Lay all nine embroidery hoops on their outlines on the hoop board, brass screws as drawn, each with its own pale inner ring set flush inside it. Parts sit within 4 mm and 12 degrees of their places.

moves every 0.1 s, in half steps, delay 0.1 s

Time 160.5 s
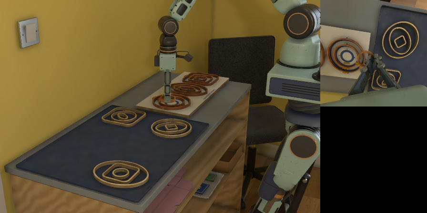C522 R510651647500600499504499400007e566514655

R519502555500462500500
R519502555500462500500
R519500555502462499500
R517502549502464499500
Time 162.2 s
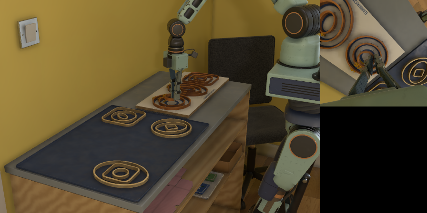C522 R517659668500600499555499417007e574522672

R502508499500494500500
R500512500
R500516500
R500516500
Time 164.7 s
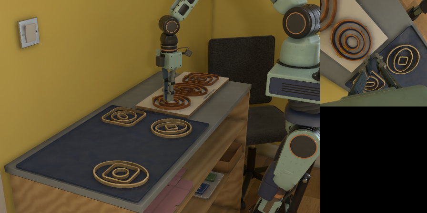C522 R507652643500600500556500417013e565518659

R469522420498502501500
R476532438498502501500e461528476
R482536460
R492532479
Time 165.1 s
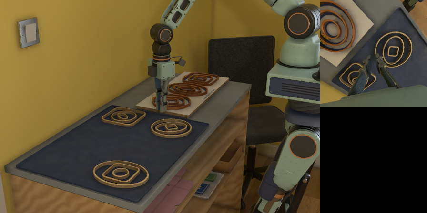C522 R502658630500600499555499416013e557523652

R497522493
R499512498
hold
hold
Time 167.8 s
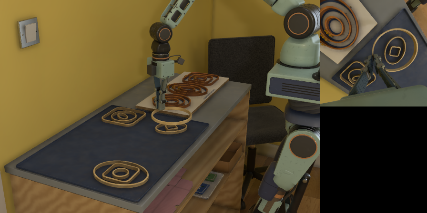C522 R501653638499600500563500422005e562521659

R492492608500470500500e532526563
R490498609503470501500e529532560
R491502606503470501500
R492506597503472501500
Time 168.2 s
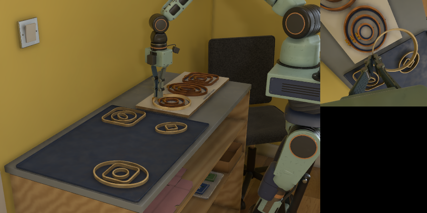C522 R499652661499600500579500438005e569528672

R491510589503476501500
R494518569501482502500
R496524551501486502500
R497522531503490501500
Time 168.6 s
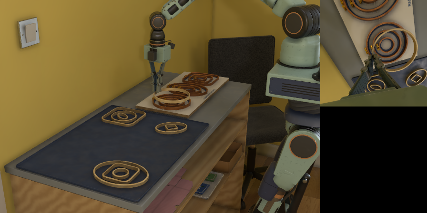C522 R498655679499600499588501452005e571535678

R499518513
R499510503
hold
hold
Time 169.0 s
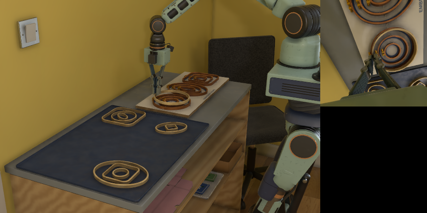C522 R497658682498600501589502455005e570537679

hold
hold
R500506500
R499510503
R498512501498500501500
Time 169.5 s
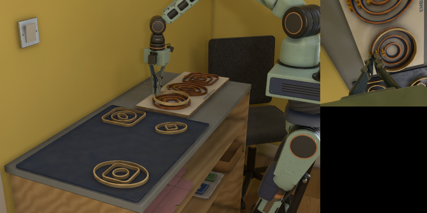C522 R497659682498600501589502455005e570537679

R500512500
R502510499
R500508500
R500506500
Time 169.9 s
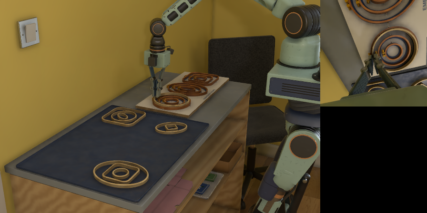C522 R497661682498600500589502455005e570539679

R500504500
hold
R500500500499500498510
R500500500499500498506
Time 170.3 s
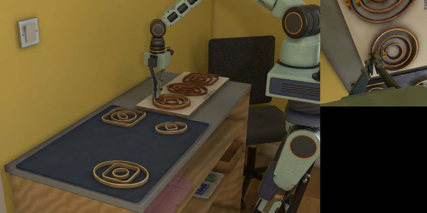C522 R497661682498600500589501455009e569539679

R500500500500500500500
R500500500
hold
hold
R500488500
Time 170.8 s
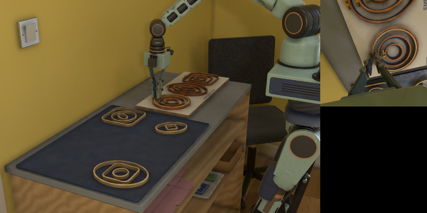C522 R497662682498600500589501455012e569539679

R499476496
R493462481500494500500
R488458462500486500505
R481466434501478497500
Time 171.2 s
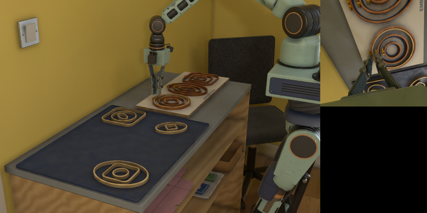C522 R496655679498600500591502458012e570535677

R475480413501472497500e475492473
R469494403499468498500
R472504404499468498500
R474514414500472500500
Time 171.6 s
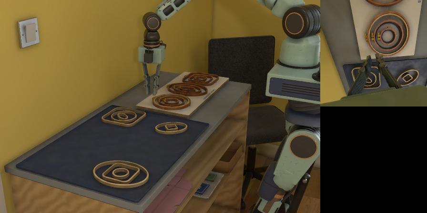C522 R491652661499600500598500478017e563534671

R477522423500476500500
R484530446499482498500
R489534466500488500500
R494530485
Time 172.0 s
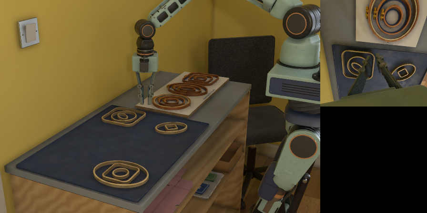C522 R487657646501600500600499494017e556538665

R500522494498498501500
R500510500
R500504500
hold
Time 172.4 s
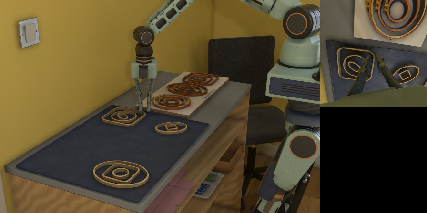C522 R486661645500600499600500496017e555540666

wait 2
R500508500
R499516498500498500500
R497518499
R498516501
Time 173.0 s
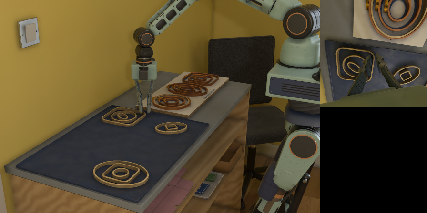C522 R486663645500600499600500496017e554542665

R500512500
R500510500
hold
hold
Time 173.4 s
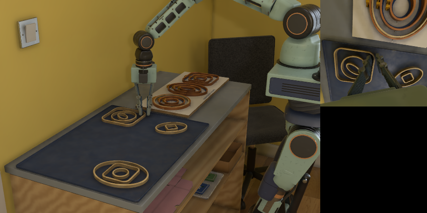C522 R486666645500600499600500496017e554543665

R502500499500500500483
hold
hold
hold
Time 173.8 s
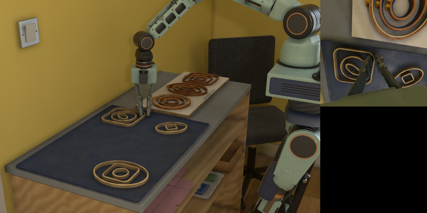C522 R486666645500600499600500497007e554543665

hold
hold
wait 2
R500486500
R501468502e511484506
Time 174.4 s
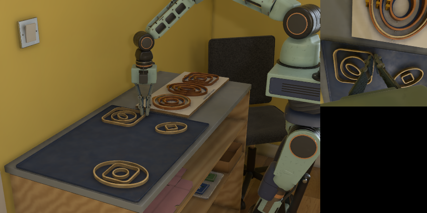C522 R486666645500600499600500496007e554542665

R509448514500506500500e524468512
R521438526500514500500e536454516
R539450547499526498500
R552468564497534499500
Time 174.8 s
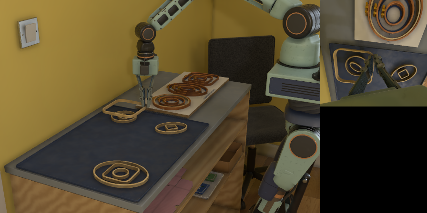C522 R489654649499600500599500489007e561534669

R557486570497538499500
R558494572499538498500
R558498572500538500500
R557500570500538500500
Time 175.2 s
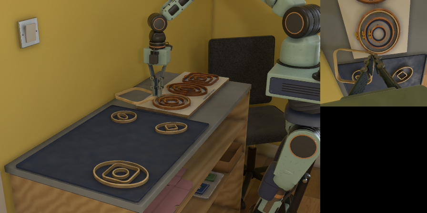C522 R501652664500600499592500462007e572527674

R559500572499540498500
R559500572499538498500e545488523
R558500572499538498500e545490523
R557500570499538498500e544490520
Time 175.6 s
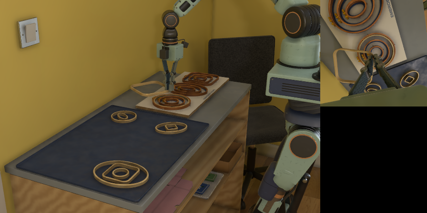C522 R514652680500600498577499437007e582524679

R557500570502538499500e542490516
R559500572502538499500e542490514
R558500572500538500500
R558500572499538498500
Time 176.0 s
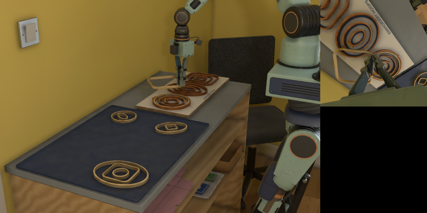C522 R526652695500600499556499417007e591522683

R558500572499538498500
R559500572500538500500
R559500572500540500500
R558500572502538499500
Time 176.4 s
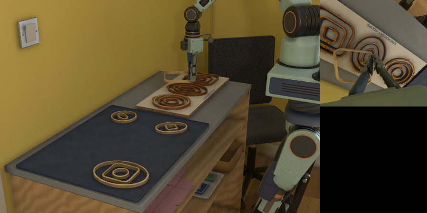C522 R539652711499600498530498405007e599522686

R555504567501536497500
R551508562500534500500
R541516551500528500500
R532522539502520499500
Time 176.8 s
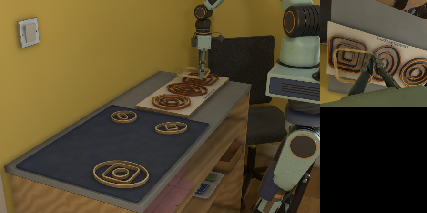C522 R550653725499600498504498400007e604525689

R520522524502512499500e509520514
R509520512500506500500
R503512503
hold
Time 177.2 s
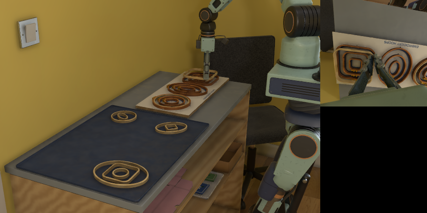C522 R554657729500600498495498400007e606528691

hold
hold
hold
R500506500500502500500
R500512500500504500500
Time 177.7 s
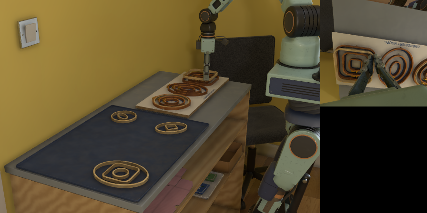C522 R554658729500600498495498400007e605528691

R500514500
R500512500
R500510500
R500506500
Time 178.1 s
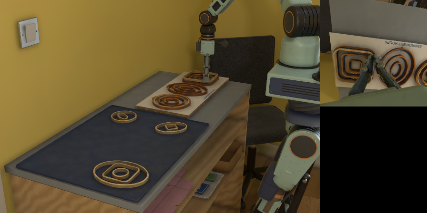C522 R554660729500600498494498400007e604530692

R500504500
R500504500
hold
R499504498500500500510
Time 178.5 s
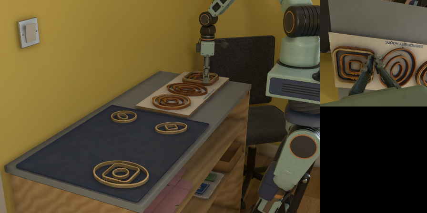C522 R554661729499600498494498400007e604530692

R501502497500500500507
R502500499
hold
hold
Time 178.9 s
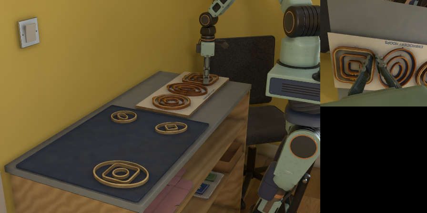C522 R554661729499600498494498400014e604530692

hold
R500486500
R499472496
R491460476500498500500
R482460447500494500500
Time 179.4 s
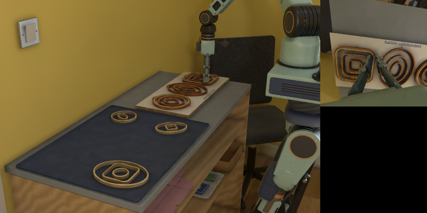C522 R554657728499600498494498400014e605526690

R474468420500490500500
R470482404500490500500
R468494399500490500500
R467498397497488499500
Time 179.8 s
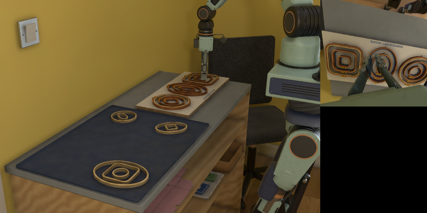C522 R548652711499600499500499400014e600516681

R466498395497488499500e467478470
R465500398500488500500e466480468
R467500397500488500500e463480465
R468500399498490501500e460482462
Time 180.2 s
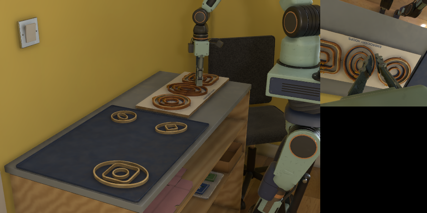C522 R541652688500600499509499400014e592511674

R467500397498490501500e457486461
R467500397498488501500
R467500397500488500500
R467500397500488500500
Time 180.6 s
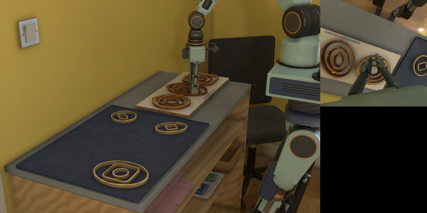C522 R534652666499600499518499402014e582508664

R467500397499488498500
R467500397498488501500
R466500395498490501500
R467500397498490501500
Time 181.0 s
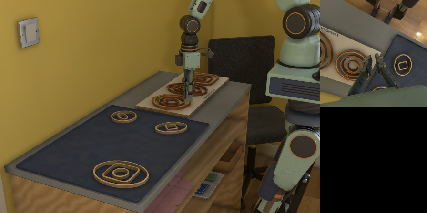C522 R527652644500600499526499403014e572507653

R466500395500488500500
R467500397500488500500e461510455
R467500397498488501500
R467500397498490501500
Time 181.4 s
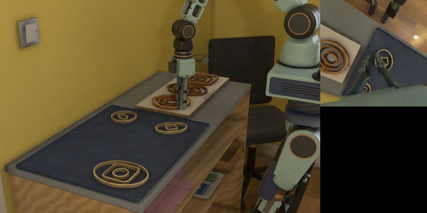C522 R520652621500600499534499406014e563509642

R467500397500490500500
R469500396500488500500
R467500397498488501500
R467500397498488501500
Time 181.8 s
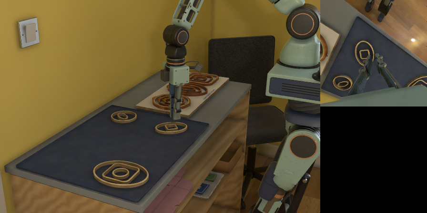C522 R514652599500600499542499409014e556513630

R467500397500490500500
R467500397501490502500
R467500397499488503500e472532449
R469500396498488501500e471538451
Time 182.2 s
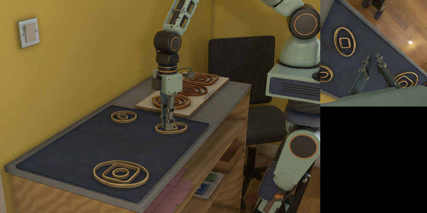C522 R507652576501600499549499413014e549519618

R467500397500488500500e473540446
R467500397501488502500e475540441
R467500397499490503500
R467500397499490503500
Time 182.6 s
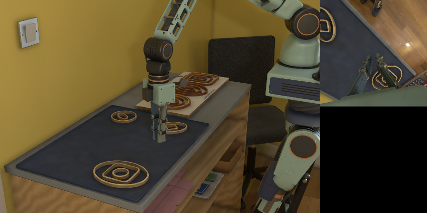C522 R500651554501600499557499418014e543528605

R467502397500488500500
R468504399500488500500
R469512403499490503500
R474520414499492503500
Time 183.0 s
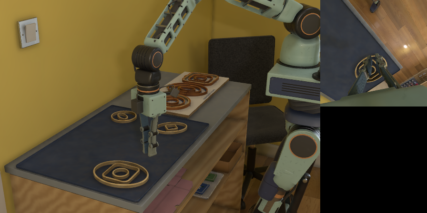C522 R493652532501600500563499423014e540541590

R480530437499494503500
R486538458499494503500
R492534479
R496526491
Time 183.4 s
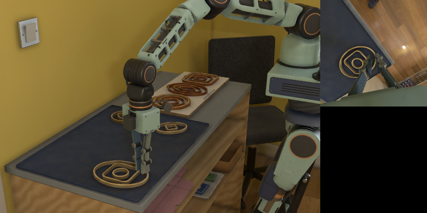C522 R489659519501600500567499426014e540553580

R497512499
R498504501
hold
hold
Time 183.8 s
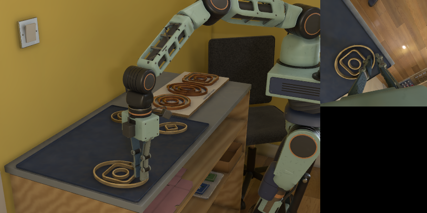C522 R489661519500600499567499426014e540554580

hold
R500508500
R500514500
R500518500
R500516500
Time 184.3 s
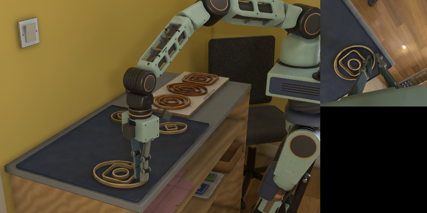C522 R489663519500600499567499426014e540555580

R500512500
R500508500
hold
R500502500
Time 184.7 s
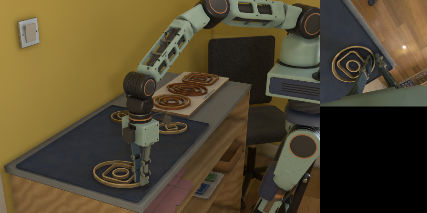C522 R489666519500600499567499426014e540556579

R500500500500500500486
hold
hold
hold
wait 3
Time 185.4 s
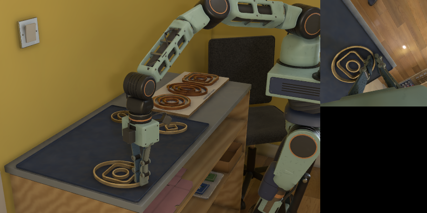C522 R489666519500600499567499426006e540556579

hold
hold
hold
R500486500
R501470502
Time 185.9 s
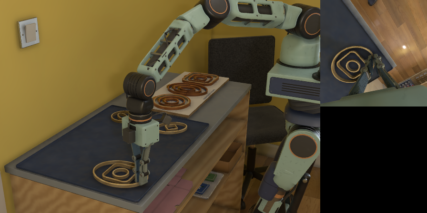C522 R489665519500600499567499426005e540556579

R506448517e498458529
R512438536e498440546
R521448567e503422563
R530468591
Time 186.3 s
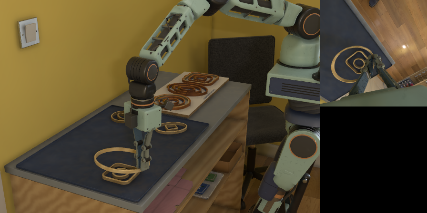C522 R491654526499600499567500426005e540543588

R535484604
R535492604
R535498604
R534500607
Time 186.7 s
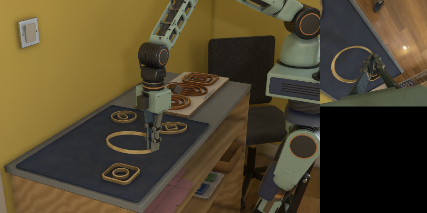C522 R499651549499600499567500426005e543528605

R534500607e517464573
R534500605499500498500e520466574
R535500604
R535500604501500497500
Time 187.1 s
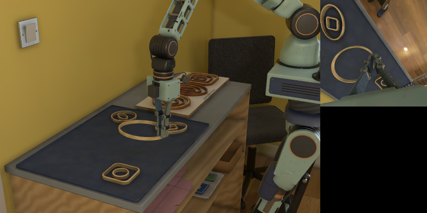C522 R506651572500600498567499426005e548519620

R535500604
R534500605
R535500609
R534500607499502498500
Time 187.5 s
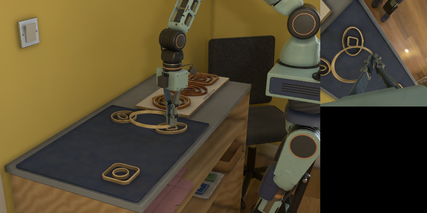C522 R514651595500600499567499426005e556513632

R536500606e538486565
R536500606e539488562
R535500604e541488557
R534500605e542490555
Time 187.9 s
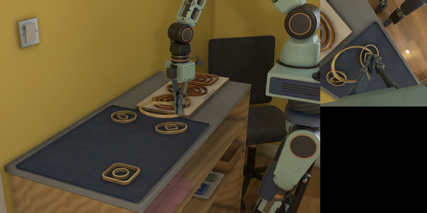C522 R521651618500600498566498425005e565510646

R534500605e544492554
R536500606e547496555
R536500606
R534500607
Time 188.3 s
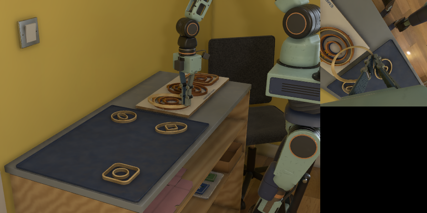C522 R529651641500600498566498425005e575509658

R534500607
R535500604502502499500
R536500606
R536500606
